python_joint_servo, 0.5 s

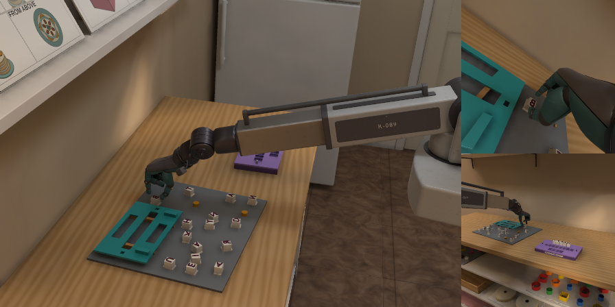R joints -16 76 205 -20 -35 29, 822 202 844, 12 0 -99, 99 -1 12, 11, tips 15 27 122, 15 70 123, 6 36 87, -8 31 78, -18 32 70. Torso joints 699. Base. Camera 109 1528 1753, 31 -83 -46, -93 -37 5
arm.servo_j([-0.285, 1.320, 0.205, -0.357, -0.602, 0.513])
arm.gripper.move(0.011)
arm.move_thumb(0.015, 0.027, 0.122)
arm.move_index(0.015, 0.070, 0.123)
arm.move_middle(0.006, 0.036, 0.087)
arm.move_ring(-0.008, 0.031, 0.078)
arm.move_little(-0.018, 0.032, 0.070)
torso.move(0.699)
base.move(0.000, 0.000, 0.000)

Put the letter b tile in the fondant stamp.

arm.servo_j([-0.285, 1.301, 0.208, -0.367, -0.584, 0.525])
arm.gripper.move(0.000)
arm.move_thumb(0.015, 0.035, 0.122)
arm.move_index(0.015, 0.063, 0.123)
arm.move_middle(0.006, 0.037, 0.087)
arm.move_little(-0.018, 0.033, 0.070)
